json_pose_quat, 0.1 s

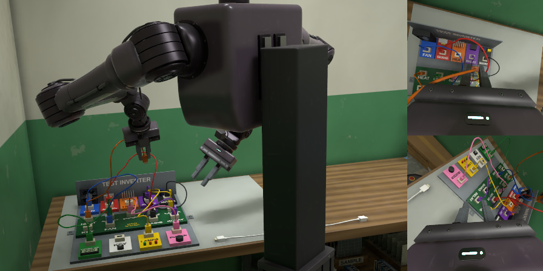R 312 -127 989, 30 63 -72, 86 14 49, 30. L 512 -75 1048, 34 -34 -88, -53 -84 12, 17. Base. Camera -612 840 1442, 66 -71 -23, -74 -67 -5
{"right": {"position": [0.312, -0.127, 0.989], "rotation": [0.063, -0.539, -0.754, -0.370], "gripper": 0.030}, "left": {"position": [0.512, -0.075, 1.048], "rotation": [0.123, 0.935, -0.254, 0.216], "gripper": 0.017}, "base": [0.000, 0.000, 0.000]}

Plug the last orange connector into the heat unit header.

{"right": {"position": [0.297, -0.118, 0.978], "rotation": [0.016, -0.439, -0.835, -0.331]}, "left": {"position": [0.555, -0.067, 1.025], "rotation": [0.098, 0.929, -0.274, 0.227], "gripper": 0.000}}
